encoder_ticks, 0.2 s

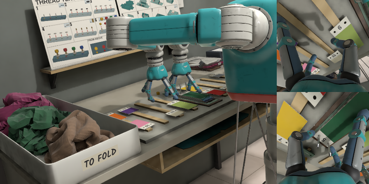R joints 79 31 -78 94 81 -83 0, 440 -68 43, 1 -1 -100, 21 98 0, 58, tips 0 -35 123, 94 0 111, 0 36 123, -96 0 109. L joints 88 39 -87 99 -89 75 -26, 443 99 69, 0 -1 -100, -21 -98 1, 57, tips 0 36 123, 97 0 108, 0 -35 123, -93 0 112. Torso joints 414. Base. Camera -318 1101 456, 63 -73 -27, -77 -62 -13
2942,2403,1166,3118,2965,1100,2050,58,0,-35,123,94,0,111,0,36,123,-96,0,109,3050,2493,1056,3170,1031,2898,1757,57,0,36,123,97,0,108,0,-35,123,-93,0,112,414,0,0,2048

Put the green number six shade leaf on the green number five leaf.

2944,2404,1167,3120,2966,1099,2051,57,0,-36,123,96,0,109,0,35,123,-96,0,109,3050,2493,1056,3170,1031,2897,1757,58,0,36,123,97,0,108,0,-36,123,-96,0,109,414,0,0,2048
